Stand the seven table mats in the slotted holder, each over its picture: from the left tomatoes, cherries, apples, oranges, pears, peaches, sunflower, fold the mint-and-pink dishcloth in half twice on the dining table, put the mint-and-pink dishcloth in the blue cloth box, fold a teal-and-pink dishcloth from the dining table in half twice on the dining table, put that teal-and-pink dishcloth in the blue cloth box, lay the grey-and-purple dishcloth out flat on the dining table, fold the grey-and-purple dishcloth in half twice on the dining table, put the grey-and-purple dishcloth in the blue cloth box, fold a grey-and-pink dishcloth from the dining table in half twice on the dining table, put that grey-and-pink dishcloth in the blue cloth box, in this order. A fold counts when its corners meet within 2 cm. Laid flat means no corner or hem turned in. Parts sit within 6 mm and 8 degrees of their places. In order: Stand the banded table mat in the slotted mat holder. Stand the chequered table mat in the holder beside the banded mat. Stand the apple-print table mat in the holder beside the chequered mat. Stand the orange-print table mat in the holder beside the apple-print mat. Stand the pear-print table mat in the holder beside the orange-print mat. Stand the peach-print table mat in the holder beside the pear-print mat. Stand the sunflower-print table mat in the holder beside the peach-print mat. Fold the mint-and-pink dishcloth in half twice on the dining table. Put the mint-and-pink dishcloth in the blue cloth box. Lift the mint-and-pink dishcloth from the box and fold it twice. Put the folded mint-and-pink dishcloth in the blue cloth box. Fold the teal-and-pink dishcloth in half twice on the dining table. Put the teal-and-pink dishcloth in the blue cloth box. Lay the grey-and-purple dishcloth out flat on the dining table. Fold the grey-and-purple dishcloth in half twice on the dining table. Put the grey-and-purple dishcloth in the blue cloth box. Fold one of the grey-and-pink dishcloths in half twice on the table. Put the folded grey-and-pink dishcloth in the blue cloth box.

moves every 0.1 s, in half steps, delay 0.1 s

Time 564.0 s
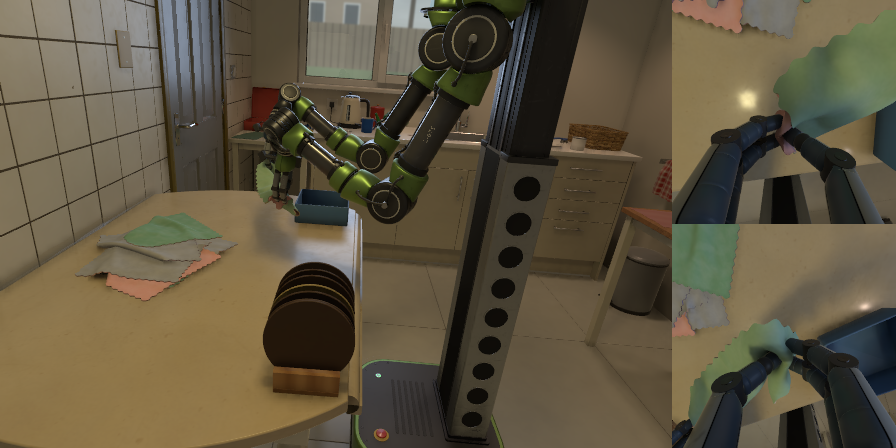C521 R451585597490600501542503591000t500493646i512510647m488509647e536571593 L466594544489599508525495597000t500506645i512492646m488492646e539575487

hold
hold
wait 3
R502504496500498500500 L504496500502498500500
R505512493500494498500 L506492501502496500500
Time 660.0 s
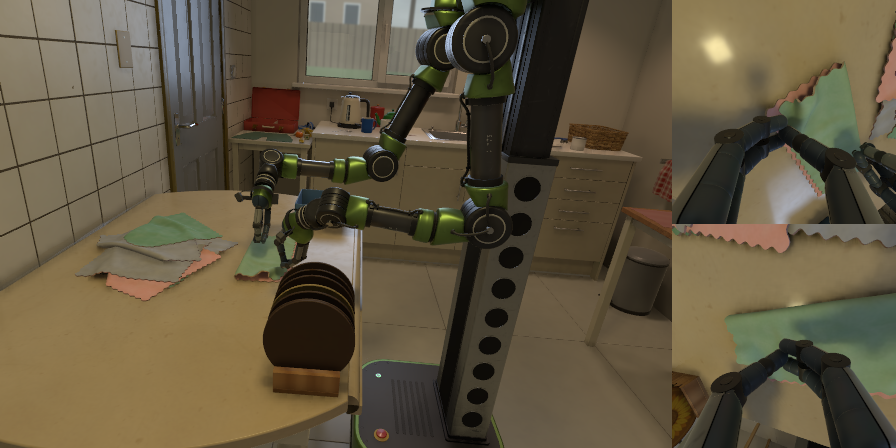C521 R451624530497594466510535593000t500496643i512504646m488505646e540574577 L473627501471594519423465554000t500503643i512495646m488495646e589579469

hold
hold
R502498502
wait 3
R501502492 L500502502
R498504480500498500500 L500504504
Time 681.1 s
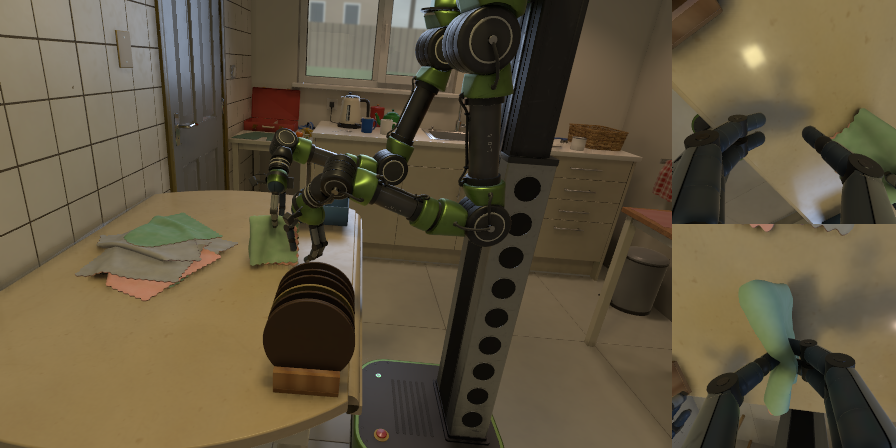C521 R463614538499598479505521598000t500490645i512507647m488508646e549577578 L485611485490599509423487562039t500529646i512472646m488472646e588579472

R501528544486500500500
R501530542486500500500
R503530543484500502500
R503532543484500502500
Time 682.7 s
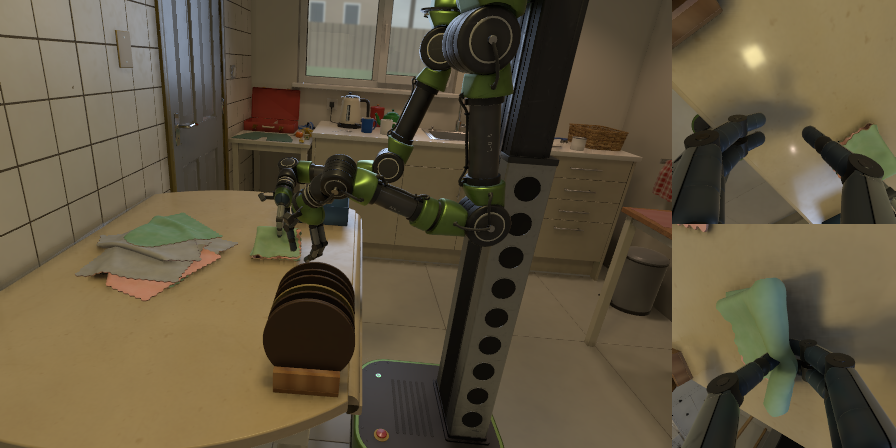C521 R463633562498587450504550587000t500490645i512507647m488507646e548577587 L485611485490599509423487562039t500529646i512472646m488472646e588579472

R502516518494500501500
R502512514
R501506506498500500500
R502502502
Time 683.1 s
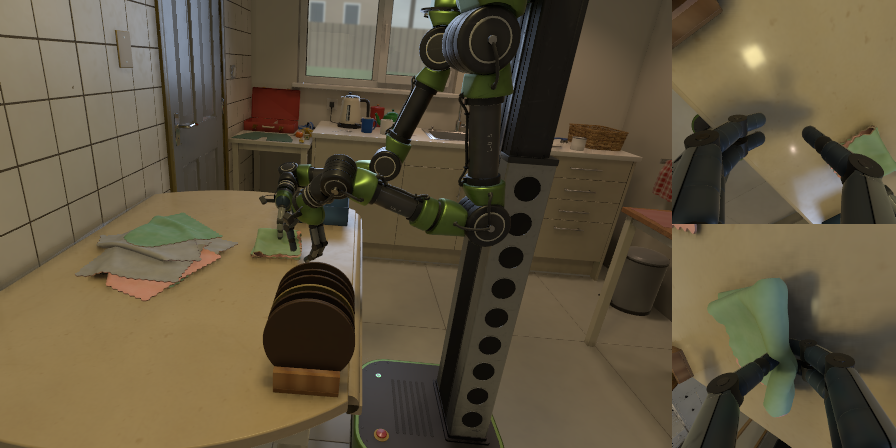C521 R463635564497585448504552585000t500490645i512507647m488507646e547576589 L485611485490599509423487562039t500529646i512472646m488472646e588579472

hold
hold
R502494498t500523487i500483491m500484492
R502492498502500500500t500505495i500500497m500500497
R502492500t500484500i500519500m500519500
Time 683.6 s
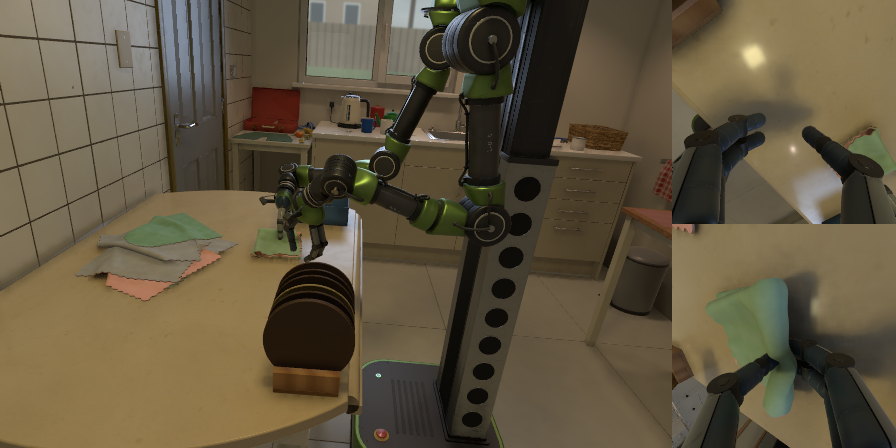C521 R463635564497585448504552585000t500490645i512507646m488508646e547576589 L485611485490599509423487562039t500529646i512472646m488472646e588579472

R502494500504500500500t500476501i500525501m500525501
R502496502t500474501i500526500m500526501
R502496502504500500500t500486500i500513500m500513500
R502496504t500496500m500504500
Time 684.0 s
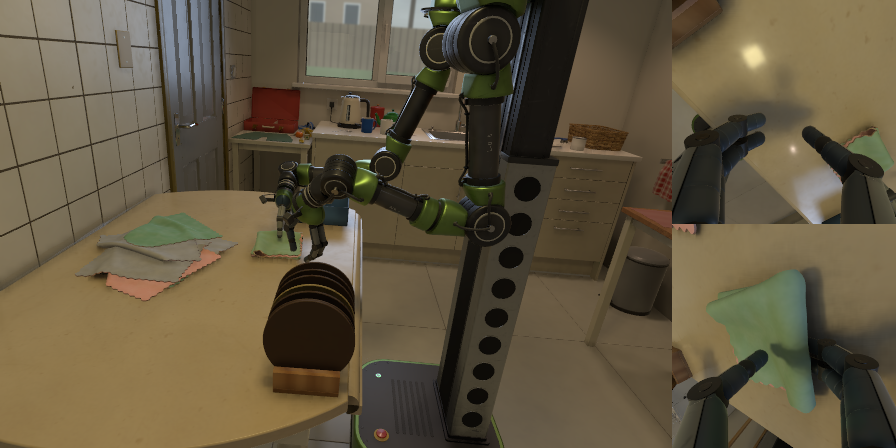C521 R463634564497586449504551586048t500467645i512532647m488532647e548576588 L485611485490599509423487562039t500529646i512472646m488472646e588579472

R502494504504500500500
Ri500499500
R504494502504500498500
R504494502
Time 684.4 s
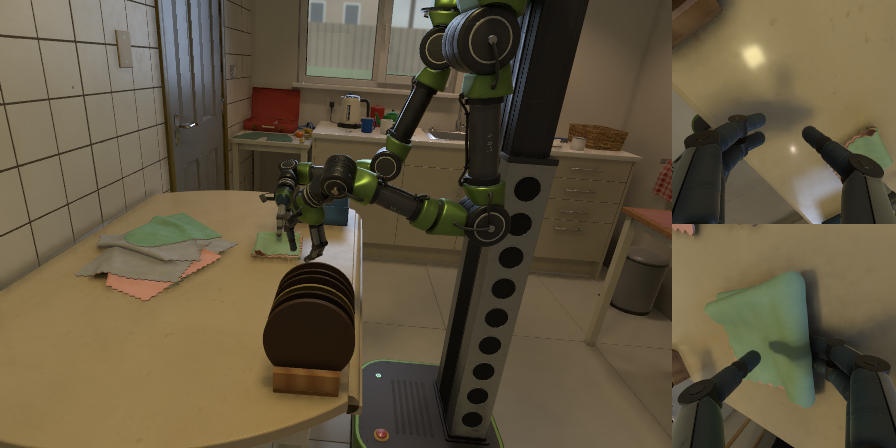C521 R463634565497587451504549587051t500466646i512534646m488533647e548576588 L485611485490599509423487562039t500529646i512472646m488472646e588579472

R502494504504500500500
R501496508
R503498510504500500500
R503494508504500498500
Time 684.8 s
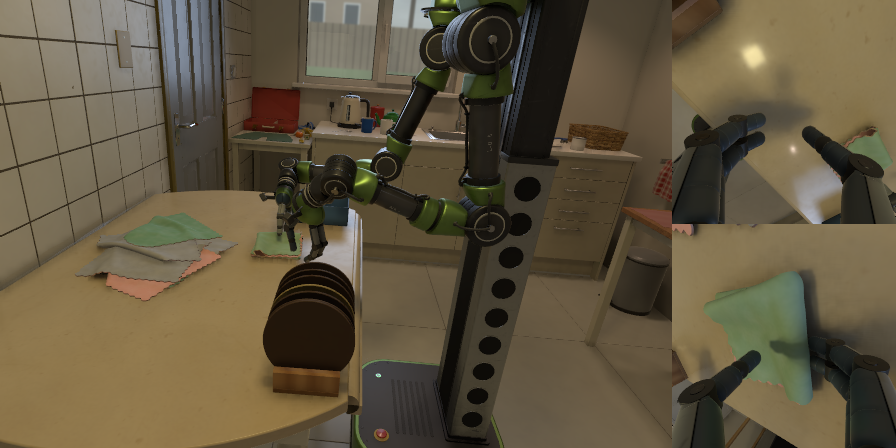C521 R463633566497588453504547588051t500466646i512533646m488533647e548576588 L485611485490599509423487562039t500529646i512472646m488472646e588579472

R503486506506500499500
R501478506508500499500
R501472506510500501500
R502474504508500501500
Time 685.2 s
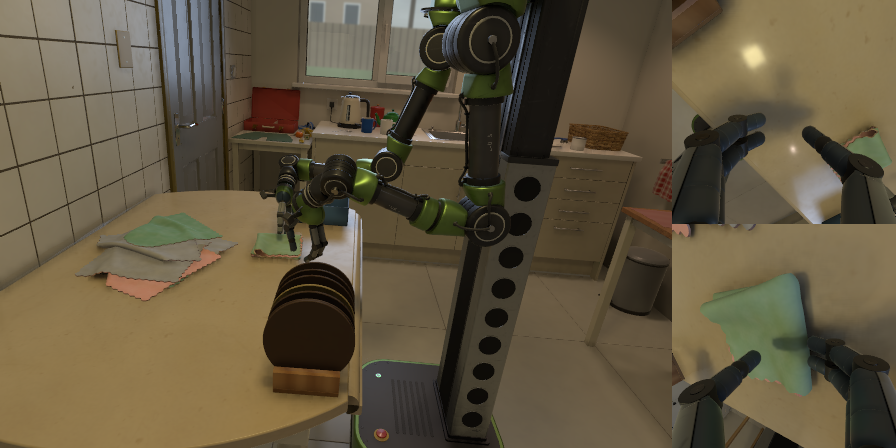C521 R464631568498590456504544590050t500466646i512533646m488533647e549577588 L485611485490599509423487562039t500529646i512472646m488472646e588579472

R502478504506500501500
R502486502
hold
hold
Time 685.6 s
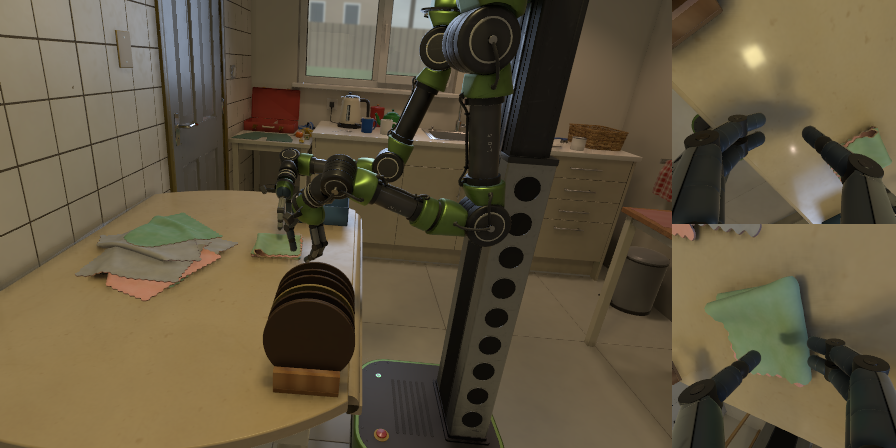C521 R464628568498591459504541591050t500466646i512533646m488533647e550577588 L485611485490599509423487562039t500529646i512472646m488472646e588579472

hold
R497498494502500500500 L501502508
R492496485 L502504520502502502500
R481494472 L501510542503504504500
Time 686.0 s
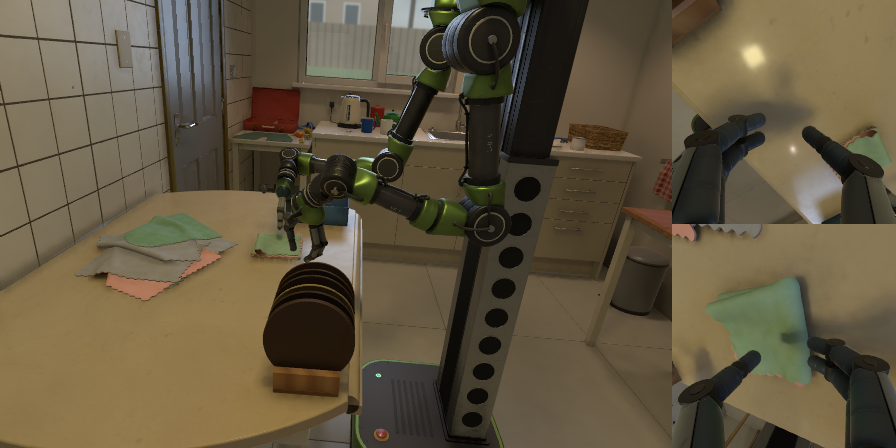C521 R463628567498592460504540592050t500466646i512533646m488533647e549577588 L485612487490599509423486563039t500529646i512472646m488472646e588579472

R473492458 L501514561505506507500
R466490450502500498500 L499518574505508507500
R462490445 L500520581507508507500
R461490443 L500520585507508507500
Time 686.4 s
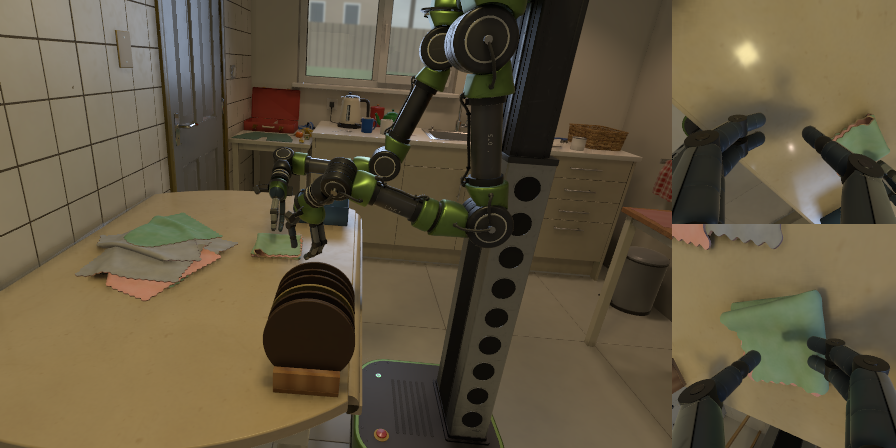C521 R457626560499592461505539592050t500466646i512533646m488533647e544575586 L485615498487598512426482565039t500529646i512472646m488472646e589579469

R461490443502500500500 L500520585509508507500
R461490443 L500518585507508509500
R461490443 L500520585507508509500
R461492443 L500520585507508507500
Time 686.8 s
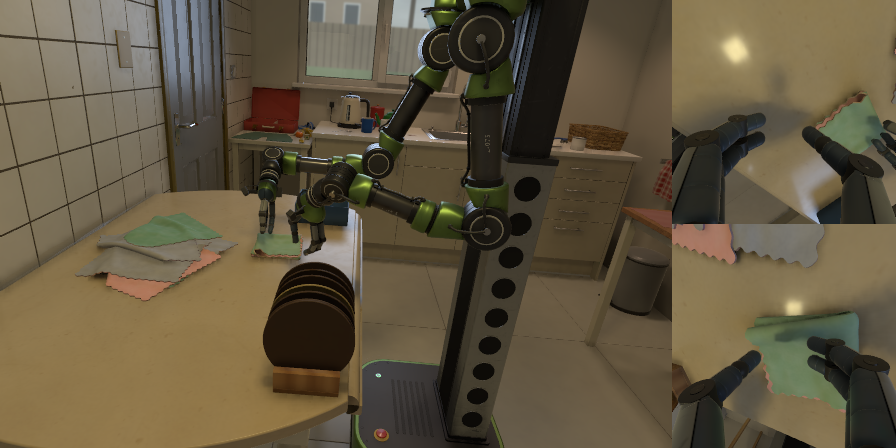C521 R450625550499592462505538592050t500466646i512533646m488533647e538573583 L484618513483597517430476568039t500529646i512472646m488472646e588579465

R462496445502500500500 L500520585509510507500
R468500452 L500520585509510507500
R473504458 L500520585509508509500
R478510465 L500522583507508507500
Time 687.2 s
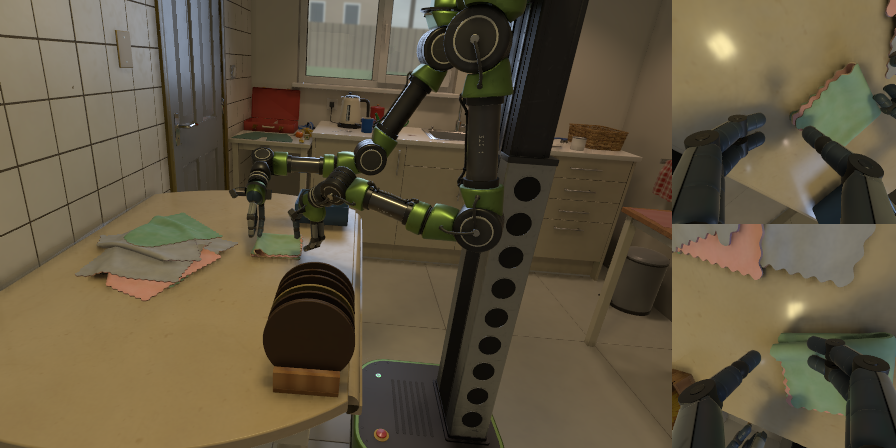C521 R444625541499593463505537593050t500466646i512533646m488533647e531569580 L484622528480596522435471570039t500529646i512472646m488472646e583580464

R482514470 L500522581507508507500
R483516474 L500522566
R483518474 L502522551504504502500
R485520474 L502522536
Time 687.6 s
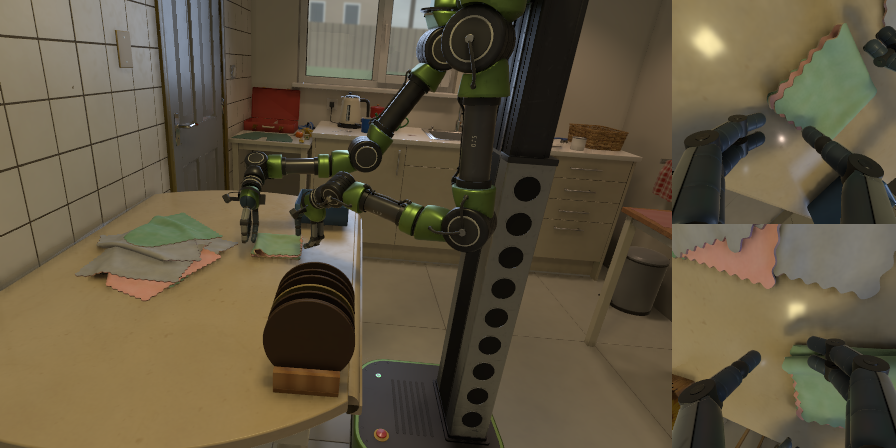C521 R440628536499593463505537593050t500466646i512533646m488533647e527567578 L484626540478594525439467572039t500529646i512472646m488472646e578580465

R485520476 L503524529502502502500
R488518480 L503526527
R492516487 L501526524
R497516492 L502524520
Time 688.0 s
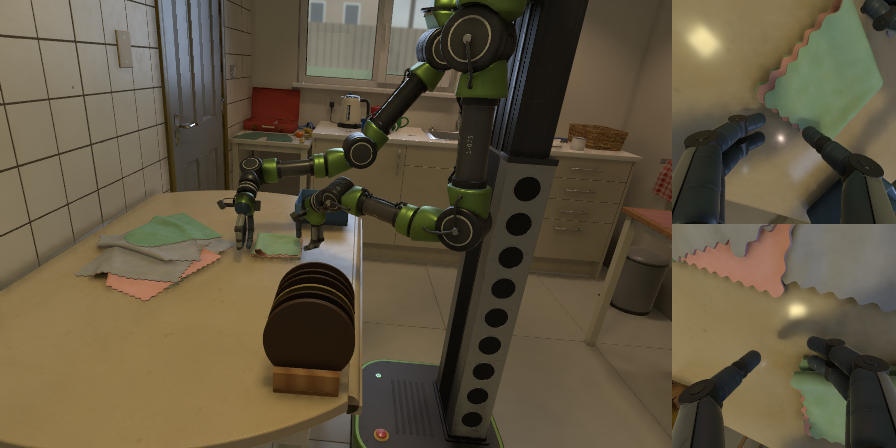C521 R438632533499593463505537593050t500466646i512533646m488533647e522564577 L484630545478594526439466572039t500529646i512472646m488472646e576581466

R500516496 L503520512
R502514498 L503516506
R504514500 L502514502
R506510501 L502514500
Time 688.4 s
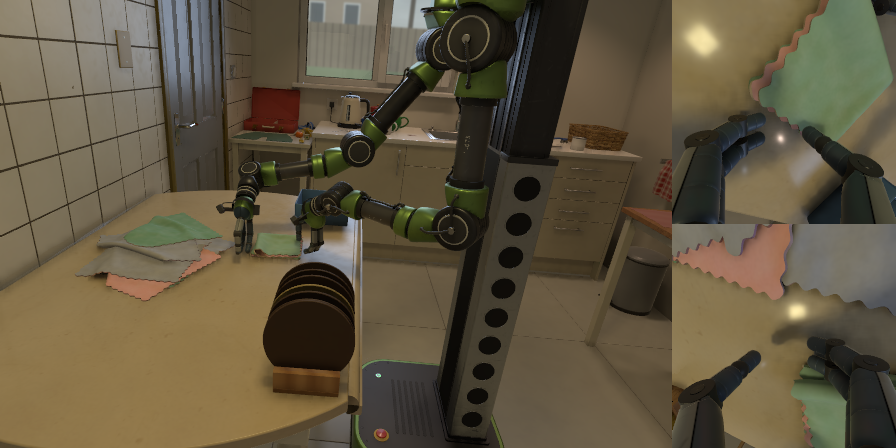C521 R438635532499593463505537593050t500466646i512533646m488533647e521563577 L484634547478594526439466572039t500529646i512472646m488472646e575581467

R508506501 L502512500
R508504499 L502510500
L502506500
hold
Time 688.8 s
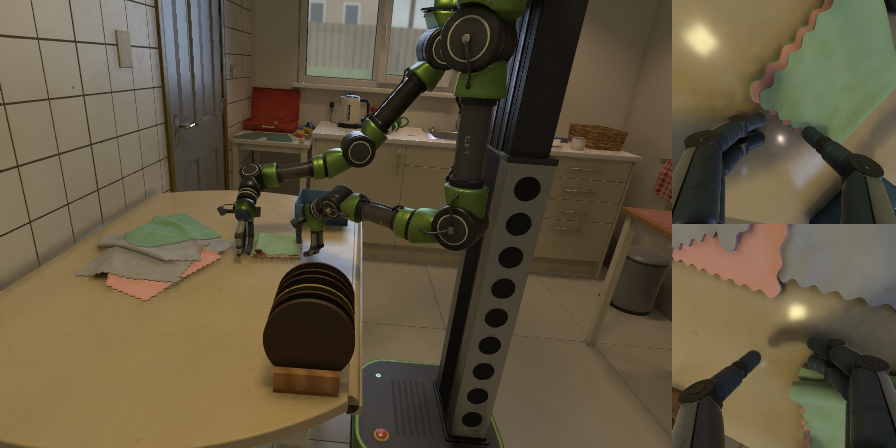C521 R438636532499593463505537593050t500466646i512533646m488533647e522563577 L484636547478594526439466572039t500529646i512472646m488472646e575581467

R504500500
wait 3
L500498500
Ri500501501 L498498500
L496498500
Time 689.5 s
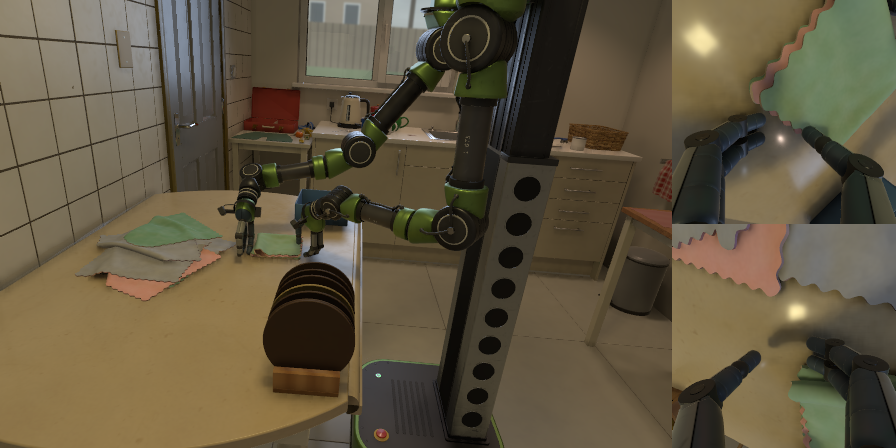C521 R439636532499593463504537593050t500466646i512532646m488532646e522563577 L483636547478594526440466572039t500529646i512472646m488472646e575581467

L494500501
L494500501
R502500498 L492500501
Ri500502500 L492498499
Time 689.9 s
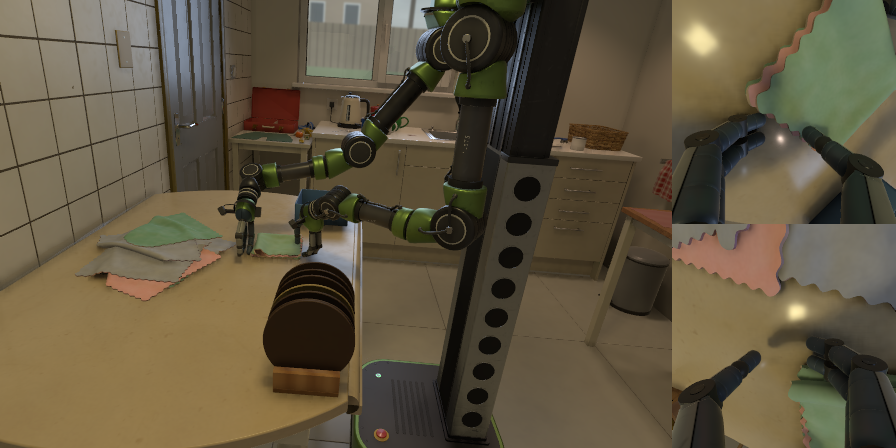C521 R439636532499593463505537593050t500466646i512532647m488532647e522563577 L482636547478594526439466572039t500529646i512472646m488472646e574581468

L492498499
L494498499
L494498499
L496498500
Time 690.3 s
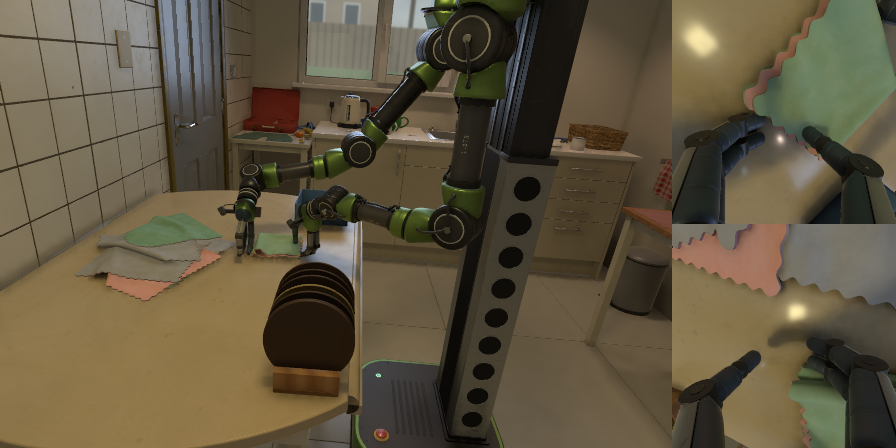C521 R439636532499593463505537593050t500466646i512533647m488533647e522563577 L481636547478594526440466572039t500529646i512472646m488472646e573581468

Ri500502500 L496498500
Rm500501500
L500500500
hold
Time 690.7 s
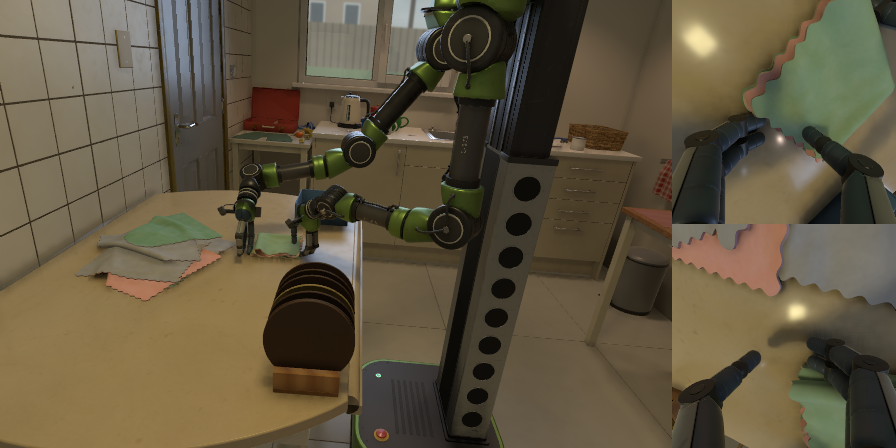C521 R439636532499593463504537593050t500466646i512533647m488533646e522563577 L480636547478594526439466572039t500529646i512472646m488472646e573581469

Ri500502501
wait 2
R502498500 L504498500
R500494500 L508498499
R496488498i500503501 L514496498
R494482497 L521494496
R496476500502498500500i500500499 L524486489498498498500
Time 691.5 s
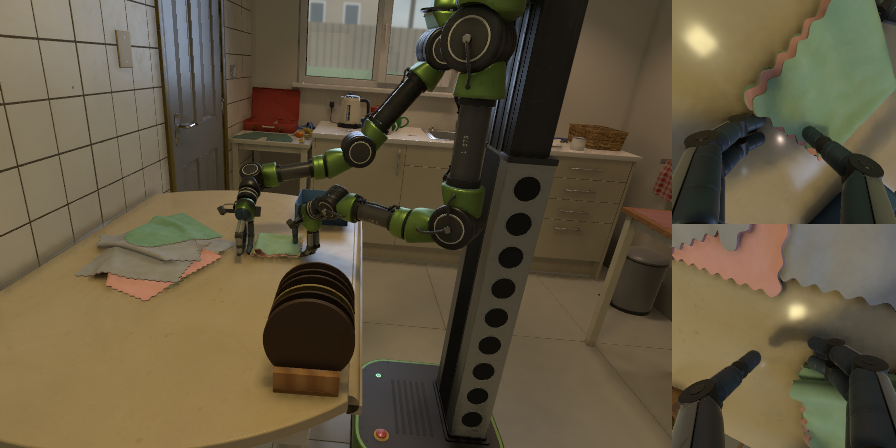C521 R438634532499593463505537593051t500466646i512535648m488533647e522563576 L482636546478594526439466572039t500529646i512472646m488472646e574581468

R503472504506494501500i500498499 L525478477496498498500
R517468510512486501500 L523466460495498495500
R528468518518480502500 L520460448493496493500
R538470523522476501500 L517456440493496493500
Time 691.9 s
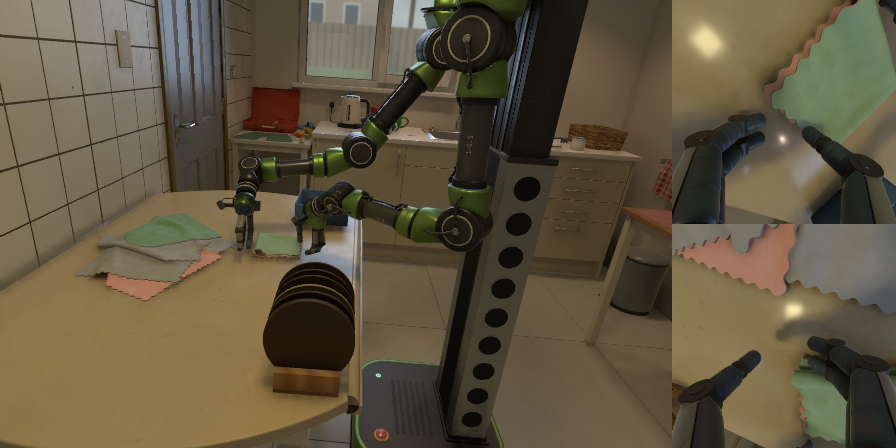C521 R440629534500595468498532595051t500466646i512533647m488533647e524564576 L485631541480595523438469572039t500529646i512472646m488472646e578580465

R543478527522476501500 L516456437491496493500
R543486527520476502500 L513456429491496493500
R543494529518478502500 L510458421491494493500
R543498529516480502500 L507460408493494493500
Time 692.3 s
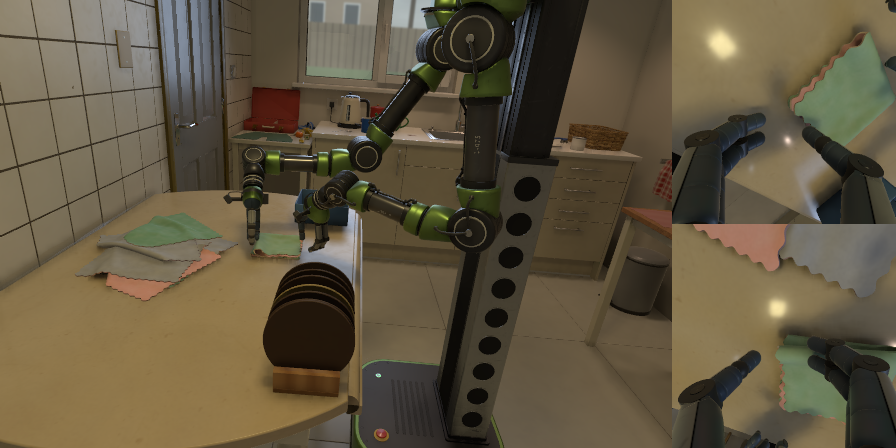C521 R447627539503598480484520597051t500466646i512533647m488533647e528567576 L488624529483597518435475571039t500529646i512472646m488472646e584580463

R543500529514482504500 L504462402493494493500
R543502529514482504500 L502464398495494495500
R543502531514482504500 L500466397495492495500
R543502531514482502500 L501468395495492495500
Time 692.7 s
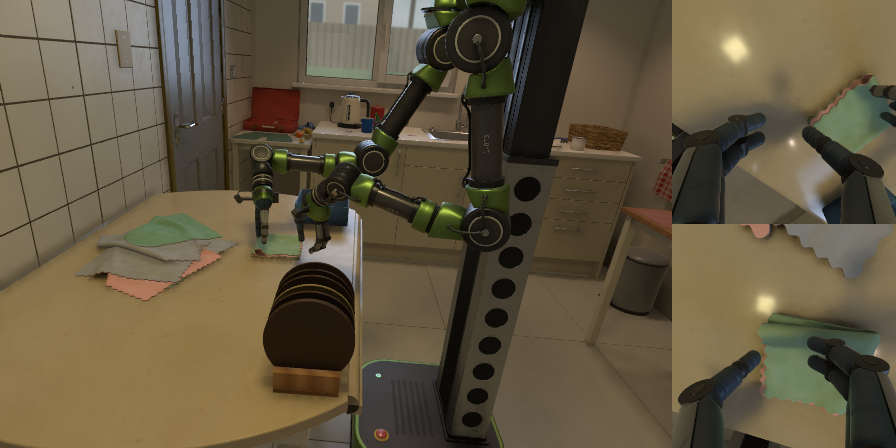C521 R455627545502599490472510596051t500466646i512533647m488533647e534571577 L488617509486598515431480569039t500529646i512472646m488472646e590579465

R543502531514480502500 L500466397493492495500
R541502529514482504500 L500466399493492495500
R539504527514482504500 L501470405493494495500
R532502522512486503500 L501476424495494495500
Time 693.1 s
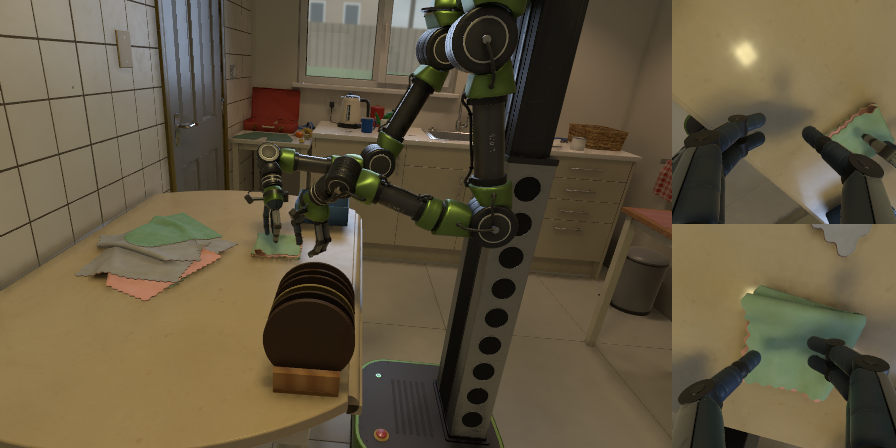C521 R461628550501600498462502592051t500466646i512533647m488533647e540573577 L488611492488599511427484567039t500529646i512472646m488472646e591578470

R522502517508490501500 L501482446
R513500510 L500490470
hold
hold
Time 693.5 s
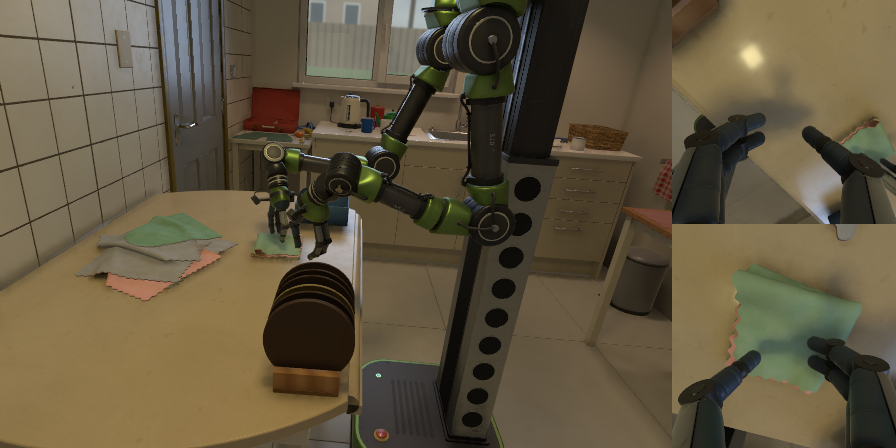C521 R463628552500600500459500591051t500466646i512533647m488533647e542574577 L488610486489599510426486566039t500529646i512472646m488472646e590579472

hold
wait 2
R502502500
R502508500
R502514500
